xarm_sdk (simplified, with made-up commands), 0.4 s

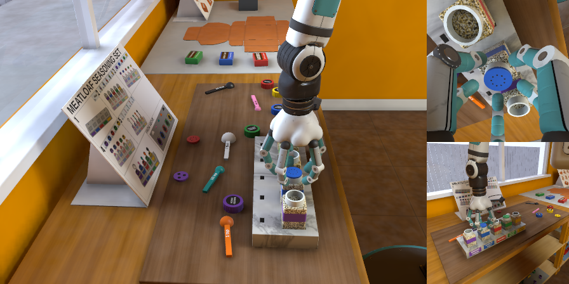R 498 111 122, 0 0 -100, 0 100 0, 55, tips 0 -35 146, 34 -11 146, 21 29 146, -21 29 146, -34 -11 146. Base. Camera 671 837 660, -1 -85 -53, -100 4 -4
arm.set_servo_cartesian([497.6, 110.8, 121.8, -180.0, 0.1, -180.0])
arm.set_gripper_position(297)
arm.move_thumb(0.0, -35.4, 146.5)
arm.move_index(33.6, -11.1, 146.2)
arm.move_middle(21.1, 28.8, 146.2)
arm.move_ring(-21.1, 29.0, 146.2)
arm.move_little(-33.9, -11.1, 146.3)
base.move(0.0, 0.0, 0.0)

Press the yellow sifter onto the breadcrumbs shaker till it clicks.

arm.set_servo_cartesian([484.1, 61.6, 151.5, -180.0, 0.1, -180.0])
arm.move_thumb(0.0, -35.1, 145.9)
arm.move_index(34.5, -11.3, 146.1)
arm.move_middle(21.3, 28.8, 145.9)
arm.move_ring(-20.8, 28.9, 146.5)
arm.move_little(-34.9, -11.2, 146.2)
